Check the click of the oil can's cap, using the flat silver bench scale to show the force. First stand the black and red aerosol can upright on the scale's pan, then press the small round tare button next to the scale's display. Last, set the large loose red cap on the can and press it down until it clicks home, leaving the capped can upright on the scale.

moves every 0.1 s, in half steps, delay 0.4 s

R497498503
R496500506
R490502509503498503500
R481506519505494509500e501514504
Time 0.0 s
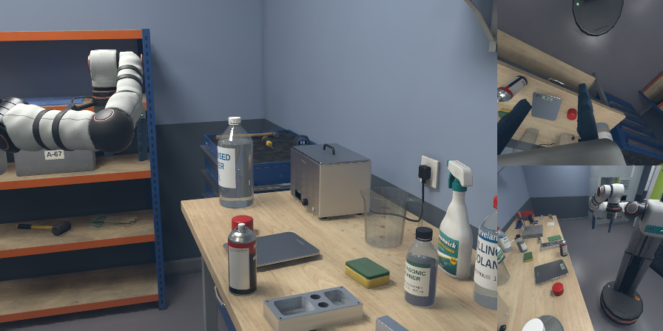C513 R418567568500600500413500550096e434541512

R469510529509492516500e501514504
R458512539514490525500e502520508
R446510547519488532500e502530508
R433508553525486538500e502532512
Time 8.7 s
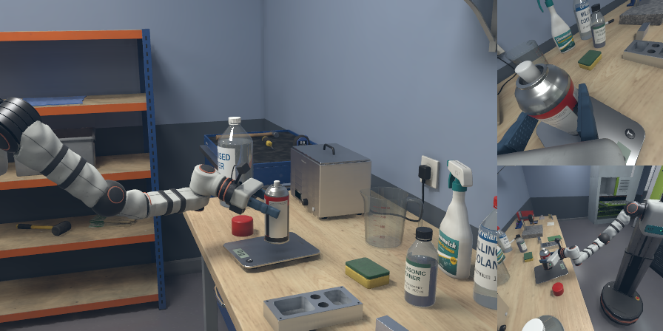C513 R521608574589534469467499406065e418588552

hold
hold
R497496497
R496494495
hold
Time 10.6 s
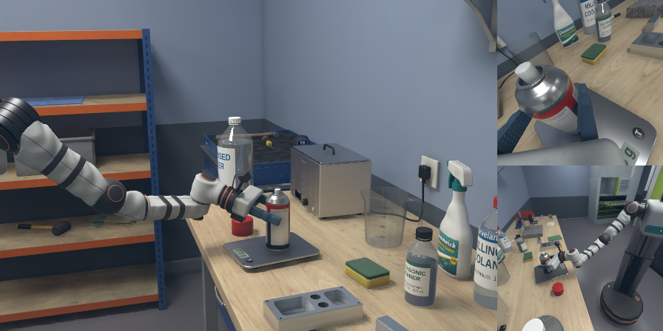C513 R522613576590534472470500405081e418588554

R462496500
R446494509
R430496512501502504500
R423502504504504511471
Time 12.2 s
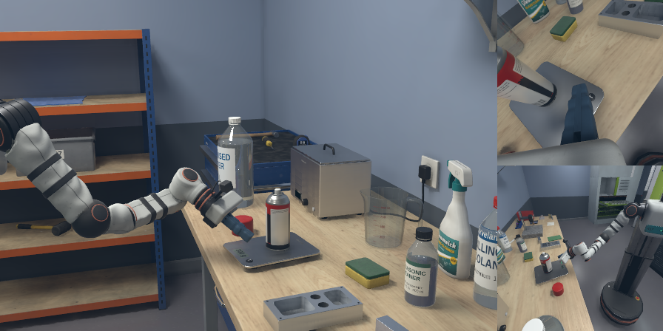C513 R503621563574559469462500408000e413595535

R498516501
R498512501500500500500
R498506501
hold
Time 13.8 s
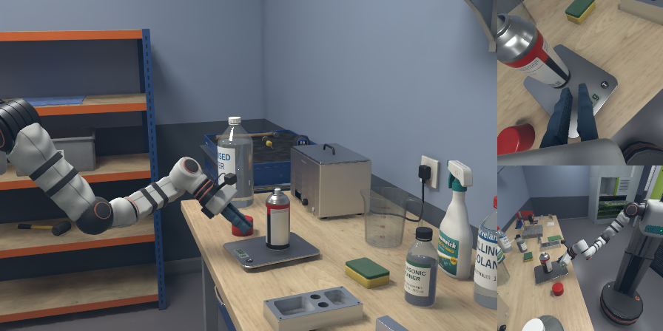C513 R501619574573566482476500403016e413595541

R486496568501480504500
R490496554503486503500
R491498539503490501500
R492498521
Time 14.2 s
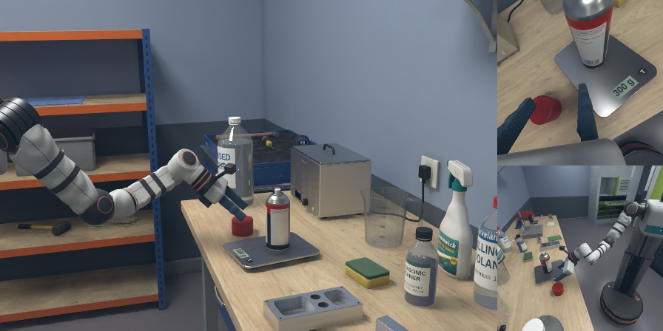C513 R498618596572569496495499400086e410594556

R496498506500496500500
hold
hold
hold
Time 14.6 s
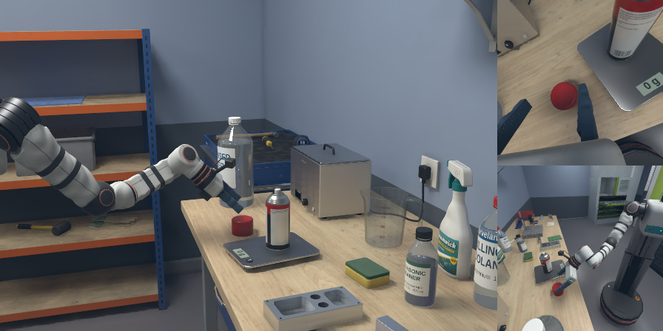C513 R496617610571571506509500400096e408592563

hold
R498498501
hold
hold
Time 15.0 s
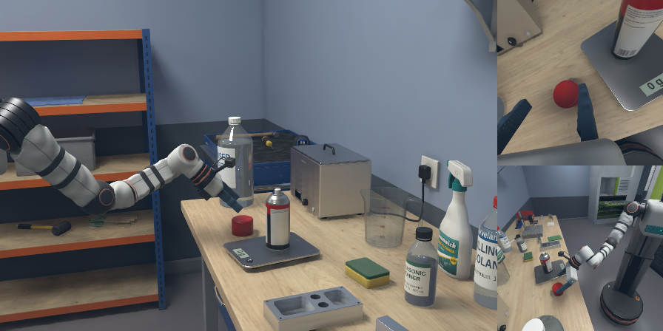C513 R495617612570571508511499401096e408592564

hold
R504524501
R511550501
R515560501
R515558501502500499486
R511548503
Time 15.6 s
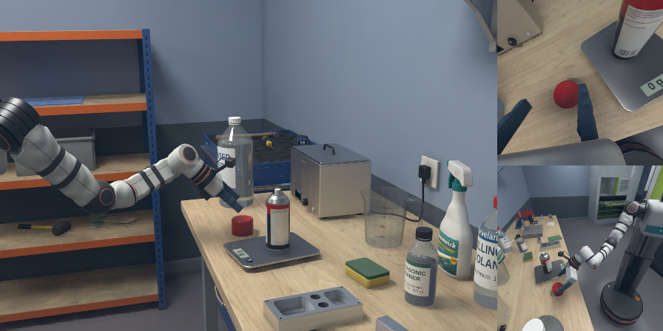C513 R496618612570571508511500401096e408591564

R507536502502500499474
R501518508
R496504514500498500482
R495498512
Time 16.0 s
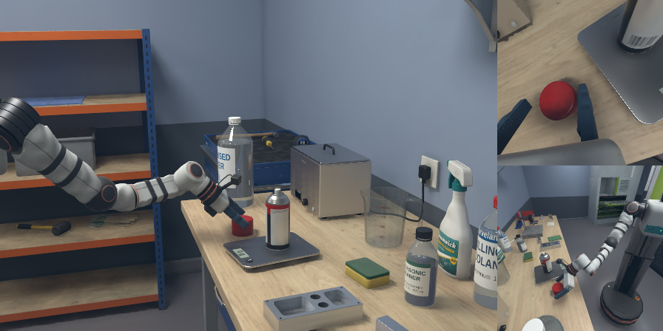C513 R500631613570571507511500401096e409590566

R497498505
hold
hold
hold
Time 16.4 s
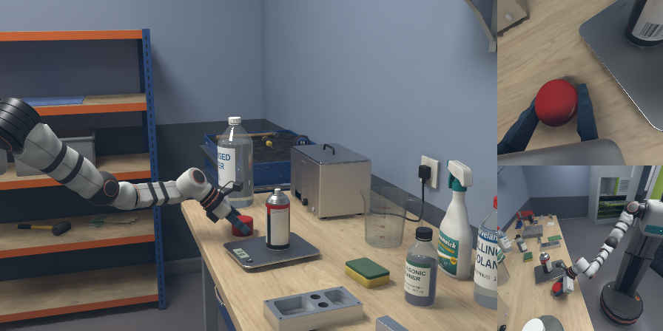C513 R500635615570571508511500401063e410587569

R497472499
R497444499
R503422491
R508410480
R515404470500502500500
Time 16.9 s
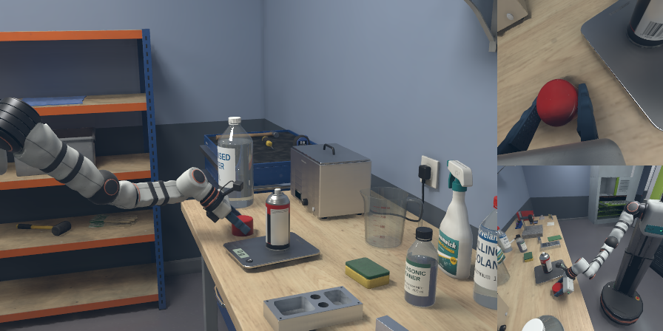C513 R500635615570571508511500401061e410587570

R519406462
R524408458
R527412453
R528416451
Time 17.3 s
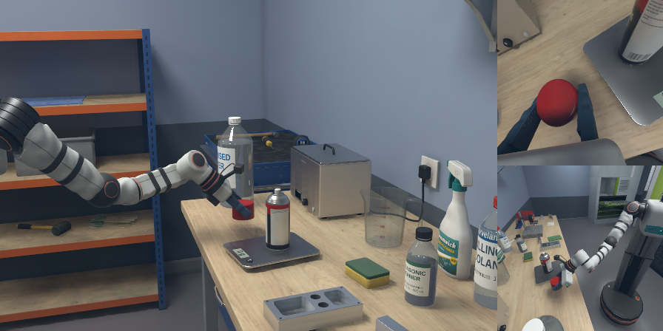C513 R502620613570571508512500401061e411588566

R530422448
R528440451
R522460457
R511478475
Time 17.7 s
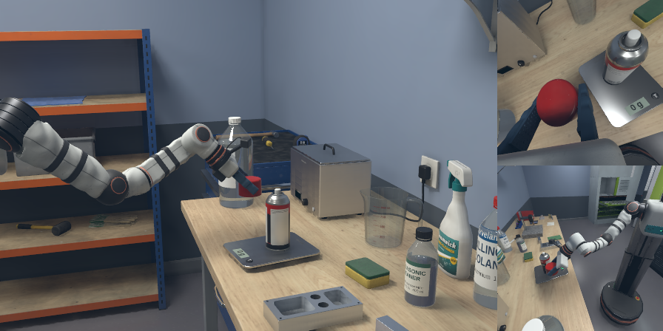C513 R507600604570571508511500401061e419584561

R501492491
hold
hold
hold
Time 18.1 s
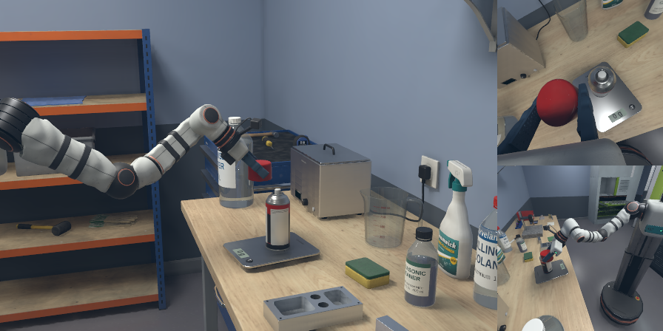C513 R514587594570571508511500401061e426578556

R512498477
R525498454
R532500443
R532504443
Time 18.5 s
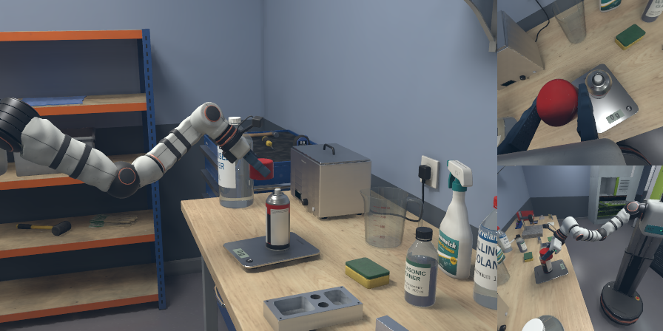C513 R514586593570571508511500401061e426578555

R525516454
R517528467
R507534483
R500534494
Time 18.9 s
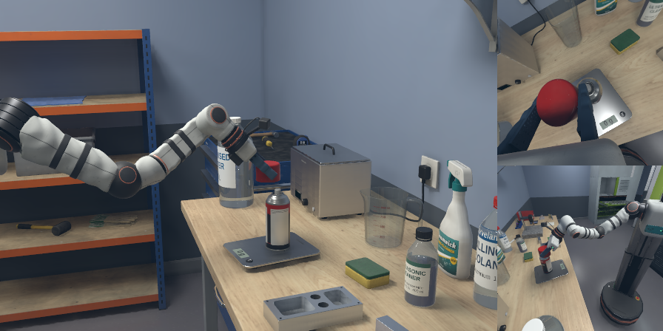C513 R520587585570571508511500401061e429576548

R497528499
R496522501500500500490
R496516499
R497508497
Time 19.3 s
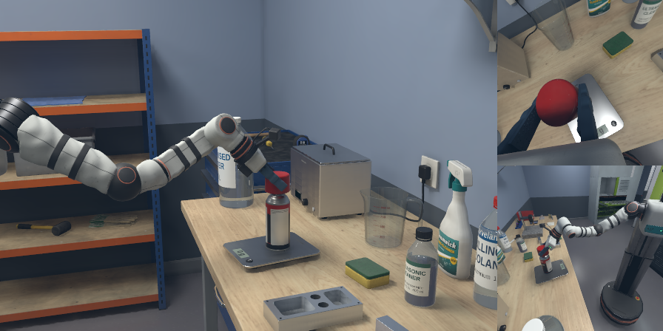C513 R524592578570571508511500401062e430576542

R499508496
R499514498499500503500
R499518498
R500524500
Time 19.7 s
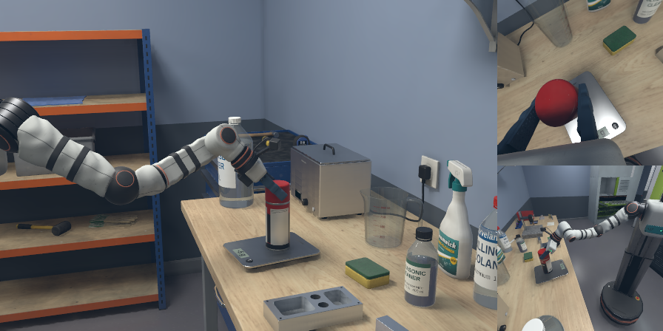C513 R524598578570571508511500401064e429578541

R500526500497500505500
R502530499
R502532499
hold
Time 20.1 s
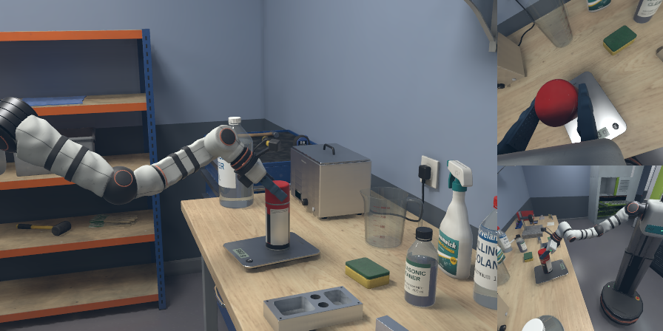C513 R524598577570570508511501401064e429578541

hold
hold
R499514498495500504500
R497504499
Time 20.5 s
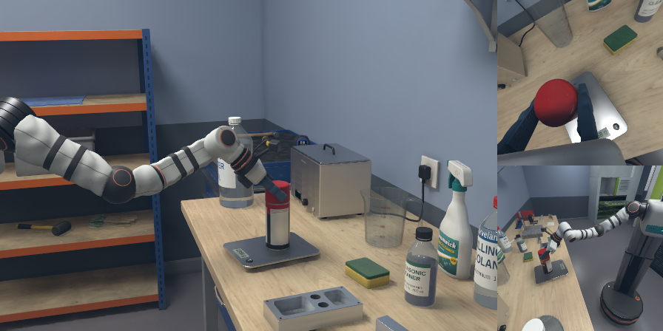C513 R524598577571570509511502401065e429578542

R497498499496500501500
R497496499
hold
R496496499
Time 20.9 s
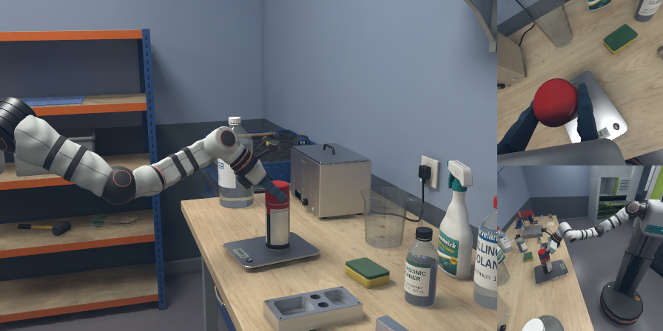C513 R524599577571570509511502401064e429578541

hold
hold
R496496499
hold
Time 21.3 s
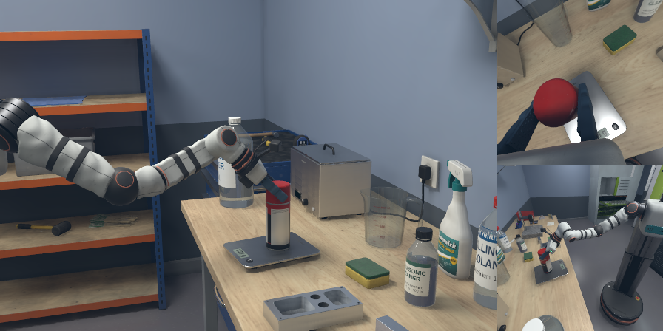C513 R525599577570571508511501401064e429578541

R494494500
hold
R496494499
hold
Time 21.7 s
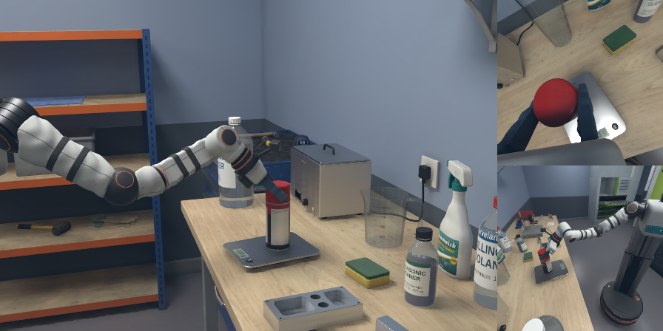C513 R525599577570571508511500401064e429578541

hold
hold
hold
R496498499502500499516
